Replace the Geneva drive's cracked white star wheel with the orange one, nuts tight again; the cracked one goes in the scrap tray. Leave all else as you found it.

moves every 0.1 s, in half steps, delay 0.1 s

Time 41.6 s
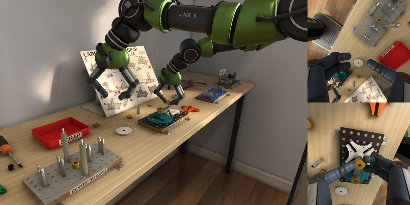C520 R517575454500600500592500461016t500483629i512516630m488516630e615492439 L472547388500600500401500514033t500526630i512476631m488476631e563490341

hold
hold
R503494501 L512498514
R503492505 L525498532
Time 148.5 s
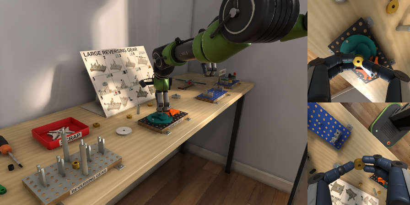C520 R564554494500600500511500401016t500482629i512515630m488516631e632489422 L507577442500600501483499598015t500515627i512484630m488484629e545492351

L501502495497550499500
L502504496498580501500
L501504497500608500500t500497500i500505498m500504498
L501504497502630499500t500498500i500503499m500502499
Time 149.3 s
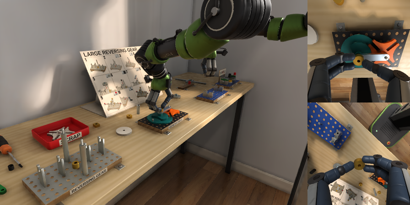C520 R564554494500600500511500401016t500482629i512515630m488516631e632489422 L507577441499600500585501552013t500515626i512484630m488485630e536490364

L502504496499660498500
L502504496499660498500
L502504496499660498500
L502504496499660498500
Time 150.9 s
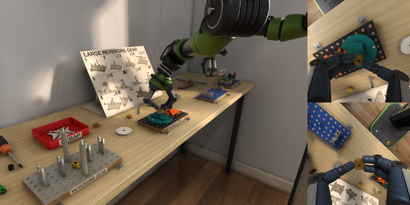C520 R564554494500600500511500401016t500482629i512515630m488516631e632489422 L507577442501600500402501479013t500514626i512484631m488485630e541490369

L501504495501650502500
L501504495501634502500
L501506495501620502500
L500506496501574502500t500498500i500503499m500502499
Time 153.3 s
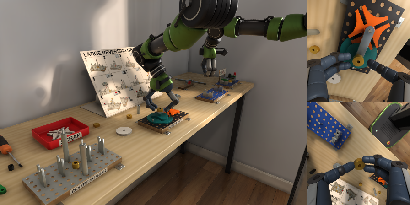C520 R564554494500600500511500401016t500483628i512516630m488517631e632489422 L507578441499600500598501481034t500526629i512475630m488475631e530487376

L502498499502342499500
L502498499502342499500
L502500499502342499500
L501500497500342500500
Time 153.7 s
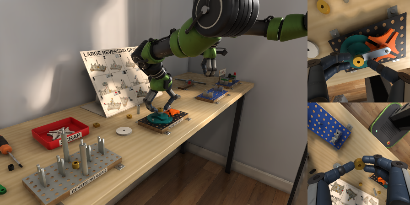C520 R564554494500600500511500401016t500483628i512516630m488517631e632489422 L507578441500600499576500565034t500526629i512475630m488475631e537491363

L501498497501352502500t500492500i500508500m500509500
L502498499501368502500t500488500i500512500m500512500
L500498500502384503500t500488500i500511500m500512500
Rt500503499i500497499m500495498 L501498502504410502500t500500499i500499499m500500499
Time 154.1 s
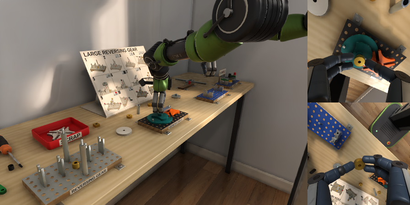C520 R564554494500600500511500401016t500483628i512516630m488517631e632489422 L507578441501600499507501600017t500519631i512484631m488485631e544492353

L500500500504446502500t500498496i500498498m500498498
Lt500495495i500501497m500501497
Lt500494496
Lt500494497i500505498m500505498
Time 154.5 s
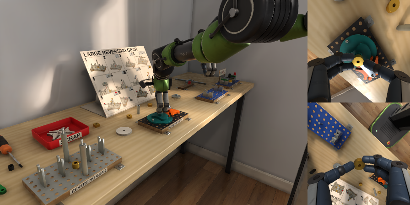C520 R564554494500600500511500401016t500483629i512515630m488517631e632489422 L507578442501600501483500599017t500517627i512483629m488483629e545492351

Li500505499
L501500497498506501500t500493497i500506498m500506498
L501500497498532501500t500491496i500507497m500507497
L502500496500566500500m500507497
L502500496500600500500t500491496i500509497m500508497
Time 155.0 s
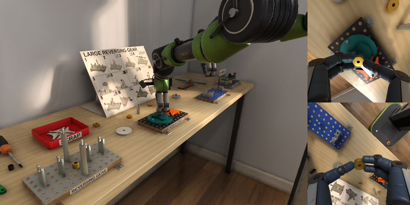C520 R564554494500600500511500401016t500483629i512515630m488517631e632489422 L507578442500600500487500599016t500517627i512483629m488484630e545492352

L501502497502626499500i500509496m500508496
L501502497502642499500t500494499
L501504497502652499500
L501504497501656497500
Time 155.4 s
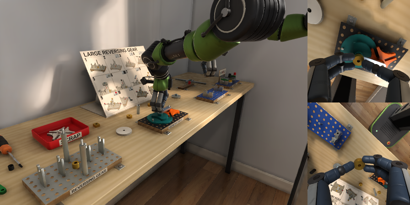C520 R564554494500600500511500401016t500483629i512515630m488517631e632489422 L507577441499600499557501582013t500514625i512483630m488485630e539491360

L501504497501658497500
L501504497499660498500t500495499i500510494
L501504497499660498500
L502504499499660498500
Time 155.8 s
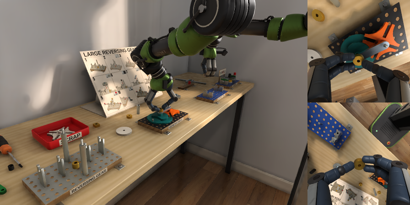C520 R564554494500600500511500401016t500483629i512515630m488517631e632489422 L507578441499600501600501507013t500514625i512483630m488485630e531488373

L502504499499658498500
L503504498499658498500
L503504498498658501500
L502504496498646501500t500495500m500508495
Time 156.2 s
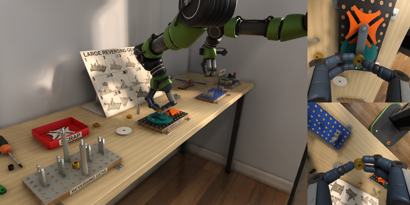C520 R564554494500600500511500401016t500483629i512515630m488517631e632489422 L507578441500600501576501435013t500514625i512483630m488485630e529485382

L502502496498628501500
L502502496497610499500
L504504495498600501500
L504504495500594500500t500496501i500511493
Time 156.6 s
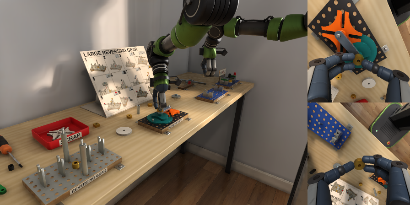C520 R564554495500600500511500401016t500483629i512515630m488517631e632489422 L507577441500600500503500400013t500514626i512483630m488485630e533485385

L504504495500592500500
L504504495500590500500
L504506495500590500500
L503506494500592500500
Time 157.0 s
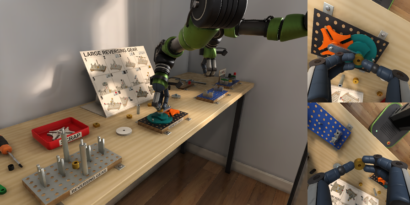C520 R564554494500600500511500401016t500483629i512515630m488517631e632489422 L507577441500600500459500409013t500514627i512484630m488485630e536486382

L501506495500592500500
L501506495500592500500
L501506495502590499500
L501506495502590499500
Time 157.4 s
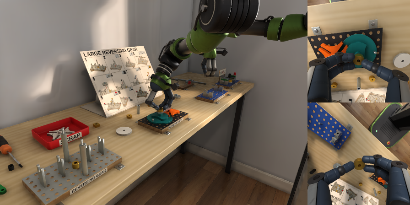C520 R564554495500600500511500401016t500483629i512515630m488517631e632489422 L507577442500600500416500446013t500514627i512484630m488485630e540489372

L501506495502590499500
L501506495500576500500
L501500497500486500500t500495500i500513492m500510494
hold
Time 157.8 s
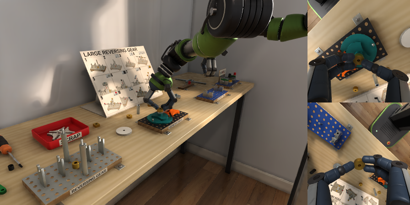C520 R564554494500600500511500401016t500483629i512515630m488517631e632489422 L507577442500600500401500489012t500514627i512483630m488486630e542491365

hold
hold
hold
L501498497500500500500m500507496
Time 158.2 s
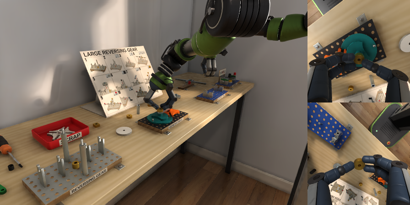C520 R564554495500600500511500401016t500483629i512515630m488517631e632489422 L507577442500600500405500469012t500515628i512484630m488488629e541490369

hold
hold
hold
L501498497500500500500
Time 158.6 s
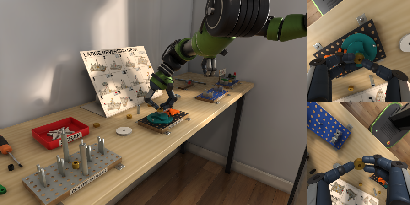C520 R564554495500600500511500401016t500483629i512515630m488517631e632489422 L507577442499600500405499469012t500515629i512484630m488488629e541490369

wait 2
Lt500493497i500513491
Li500511492m500505497
Lt500497499i500505497m500502499
Lt500501500i500499500m500499500
Lt500502500i500498500m500498500
Lt500504500i500497500m500497500
Lt500505500i500495500m500496500
